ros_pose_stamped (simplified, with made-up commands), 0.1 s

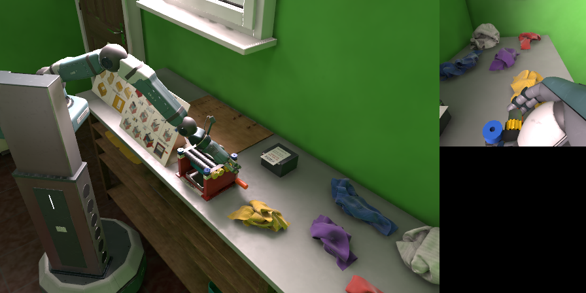R -38 -753 986, 45 -52 -72, -82 -56 -11, 51, tips 16 20 124, 23 83 126, 5 88 125. Base. Camera -1162 -819 1890, 80 9 -59, 12 -99 2
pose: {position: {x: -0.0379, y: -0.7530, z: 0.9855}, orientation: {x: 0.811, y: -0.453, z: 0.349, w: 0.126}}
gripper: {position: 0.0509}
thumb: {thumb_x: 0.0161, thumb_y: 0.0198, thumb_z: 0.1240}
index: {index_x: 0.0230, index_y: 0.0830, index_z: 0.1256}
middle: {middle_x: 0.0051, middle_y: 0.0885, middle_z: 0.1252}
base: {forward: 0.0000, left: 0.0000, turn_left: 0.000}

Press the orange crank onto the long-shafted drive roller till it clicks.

pose: {position: {x: -0.0366, y: -0.7493, z: 0.9837}, orientation: {x: 0.810, y: -0.456, z: 0.349, w: 0.119}}
gripper: {position: 0.0359}
thumb: {thumb_x: 0.0192, thumb_y: 0.0580, thumb_z: 0.1101}
index: {index_x: 0.0202, index_y: 0.0490, index_z: 0.1167}
middle: {middle_x: 0.0040, middle_y: 0.0707, middle_z: 0.1222}
